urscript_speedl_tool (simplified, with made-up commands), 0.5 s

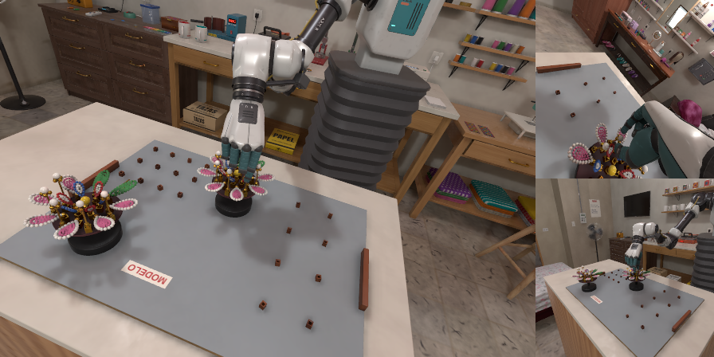R 13 329 449, 0 100 1, 5 1 -100, 10, tips 15 29 124, 15 64 126, 6 43 74, -10 40 65, -22 39 59. Base. Camera 475, 10 60 79, 99 -16 0

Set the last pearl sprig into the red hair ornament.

speedl(in_tool([-0.073, -0.079, -0.102, 0.00, 0.00, 0.00]), a=5)
rq_move(80)
set_thumb([0.000, -0.079, -0.001])
set_index([0.001, 0.080, -0.003])
set_middle([0.000, 0.000, 0.000])
set_ring([0.000, 0.000, 0.000])
set_little([0.000, 0.000, 0.000])
set_base([0.000, 0.000, 0.000])
